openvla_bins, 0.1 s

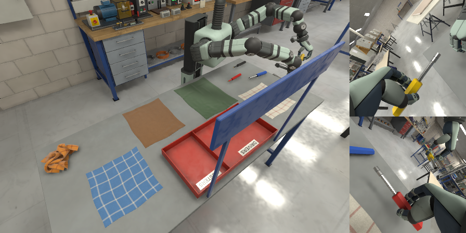R 748 -231 1177, 1 70 72, 80 -44 42, 16, tips 13 24 104, 18 52 105, 3 53 105, -11 54 102. L 871 -398 1215, 1 70 72, -77 -45 45, 18, tips 13 -22 105, 18 -52 106, 4 -53 105, -11 -51 102. Base. Camera 770, -1 -69 -72

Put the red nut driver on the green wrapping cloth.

127 123 122 128 128 128 3 128 128 128 128 128 128 128 128 128 128 128 128 128 128 128 128 128 128 9 128 128 128 128 128 128 128 128 128 128 128 128 128 128 128
